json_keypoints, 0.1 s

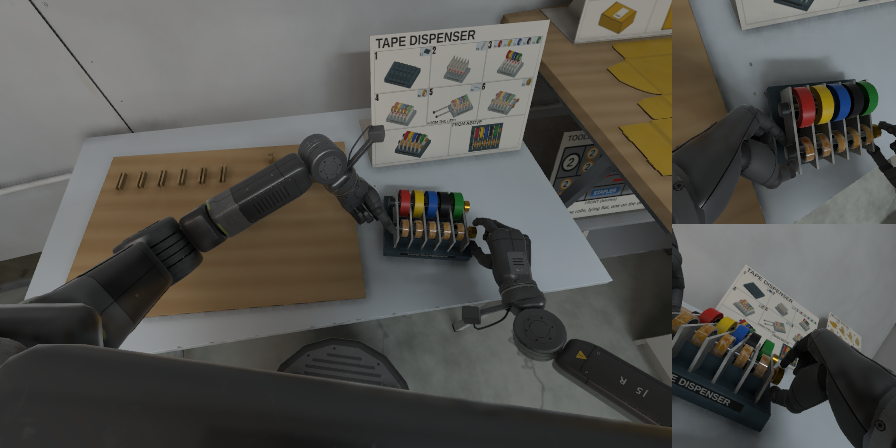R 407 -246 64, 71 17 -69, 69 3 72, 18, tips 16 24 124, 15 70 126, 6 44 74, -10 40 66, -22 39 60. L 410 -65 63, -50 -69 -52, -70 -3 72, 15, tips 15 -26 124, 15 -69 126, 6 -44 74, -10 -40 66, -21 -39 60. Base. Head 7 58. Camera 77 7 621, 50 7 -87, 12 -99 -1
{"right": {"points": [322.8, -266.8, 146.9, 394.2, -246.5, 50.7, 420.6, -245.3, 78.1], "thumb": [15.5, 23.8, 124.2], "index": [15.1, 69.8, 125.6], "middle": [6.5, 44.0, 73.7], "ring": [-10.0, 40.1, 65.8], "little": [-21.6, 38.9, 59.7]}, "left": {"points": [470.0, 18.5, 124.9, 397.6, -65.3, 75.3, 422.2, -64.1, 50.0], "thumb": [14.7, -25.7, 124.0], "index": [15.2, -68.6, 125.8], "middle": [6.5, -43.7, 74.2], "ring": [-9.6, -40.4, 65.8], "little": [-21.1, -39.1, 59.5]}, "base": [0.0, 0.0, 0.000], "head": [0.125, 1.009]}

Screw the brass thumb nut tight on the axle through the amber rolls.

{"right": {"points": [323.0, -266.7, 146.8, 394.4, -246.5, 50.6, 420.9, -245.3, 78.0], "thumb": [15.6, 24.3, 124.2], "index": [15.0, 69.1, 125.5], "middle": [6.4, 44.2, 73.6], "ring": [-10.1, 40.0, 65.8], "little": [-21.4, 38.8, 59.7]}, "left": {"points": [469.7, 17.8, 125.2, 397.7, -66.2, 75.5, 422.2, -65.0, 50.3], "thumb": [15.0, -26.0, 124.0], "index": [14.7, -67.4, 125.7], "middle": [6.4, -43.0, 73.9], "ring": [-9.9, -40.5, 65.5], "little": [-21.2, -39.5, 59.0]}, "head": [0.122, 1.008]}
